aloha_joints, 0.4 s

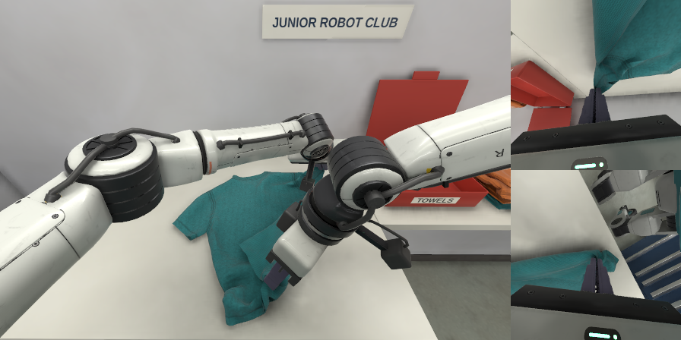R joints 122 29 -122 127 -74 45 37, 330 -34 851, 0 30 -95, -75 63 20, 3. L joints 87 -12 -97 51 63 -49 -117, 647 -194 851, 57 -36 -73, 30 93 -22, 3. Torso joints 270. Base. Head 0 40. Camera 155 0 1249, 76 0 -64, 0 -100 0
[1.518, -0.210, -1.692, 0.898, 1.107, -0.848, -2.049, 0.02, 2.121, 0.513, -2.126, 2.216, -1.290, 0.788, 0.640, 0.02, 0.270, 0.000, 0.000, 0.000, -0.001, 0.701]

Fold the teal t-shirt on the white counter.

[1.471, -0.300, -1.686, 0.770, 1.126, -0.809, -2.126, 0.00, 2.121, 0.500, -2.169, 2.225, -1.321, 0.794, 0.721, 0.04, 0.270, 0.000, 0.000, 0.000, -0.002, 0.701]
